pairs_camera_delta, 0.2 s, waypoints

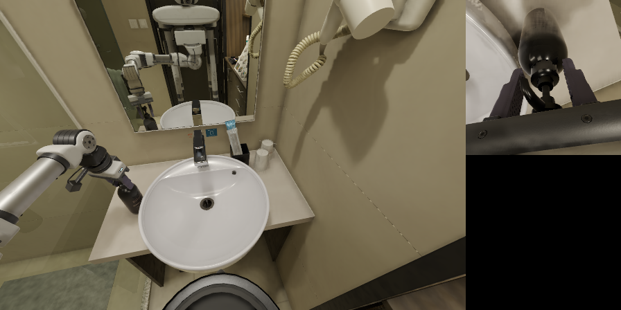R -393 105 613, 3 62 79, -98 -13 14, 46. Base. Camera 648, 0 -74 -67

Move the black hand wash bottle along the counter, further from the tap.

position x=-1 y=+0 z=+0 rotation rx=+0.1 ry=-0.1 rz=+0.0 | base forward=+0 left=+0 turn_left=+0.0
